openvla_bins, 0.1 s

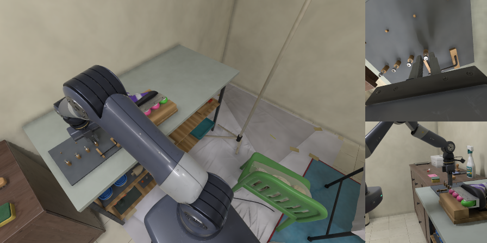R -415 87 776, -1 62 78, 74 -52 42, 18. Base. Camera 720, 1 -63 -78

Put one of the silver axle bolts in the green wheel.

128 128 128 128 128 128 0 128 128 128
